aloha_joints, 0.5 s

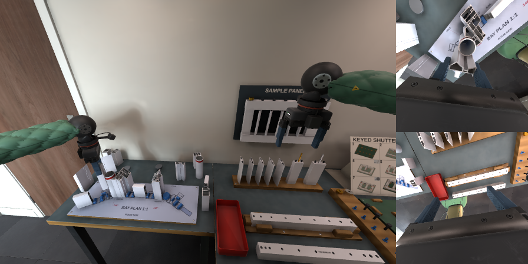R joints 111 64 -91 124 -72 99 -119, 596 -300 374, 0 0 -100, 0 -100 0, 110. L joints 87 80 -86 118 90 -91 -19, 623 491 189, -1 -1 -100, -84 -54 1, 53. Torso joints 607. Base. Camera 151 8 635, 89 6 -46, 7 -100 0
[1.521, 1.394, -1.503, 2.057, 1.579, -1.594, -0.336, 0.48, 1.939, 1.122, -1.590, 2.168, -1.265, 1.736, -2.072, 1.00, 0.607, 0.000, 0.000, 0.000]

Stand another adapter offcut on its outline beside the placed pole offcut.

[1.467, 1.386, -1.580, 2.047, 1.509, -1.481, -0.335, 0.40, 1.939, 1.123, -1.590, 2.170, -1.266, 1.735, -2.072, 1.00, 0.607, 0.000, 0.000, 0.000]
